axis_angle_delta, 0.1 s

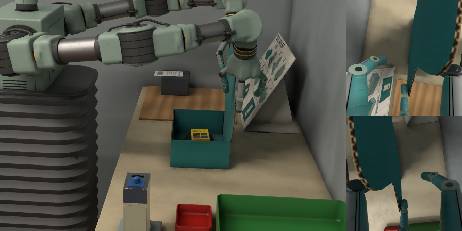R 658 -141 226, 3 40 -92, 79 -57 -22, 83, tips 0 -49 147, 43 25 147, -43 25 146. L 658 146 225, 4 -40 -92, -79 -57 21, 84, tips 0 50 146, 43 -25 146, -43 -25 147. Base. Camera 515 -1665 707, -3 94 -34, 100 4 3

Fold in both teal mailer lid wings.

right position: -0.3 -0.1 -0.7; rotation: -0.17 0.40 -0.90 8.9; gripper: 7.5; thumb: 0.0 0.5 0.0; index: -0.6 -0.3 0.0; middle: 0.6 -0.3 0.0
left position: -0.3 0.1 -0.7; rotation: 0.17 0.42 0.89 9.5; gripper: 7.5; thumb: 0.0 -0.5 0.0; index: -0.6 0.3 0.0; middle: 0.5 0.3 -0.1
base: 0.0 0.0 0.0
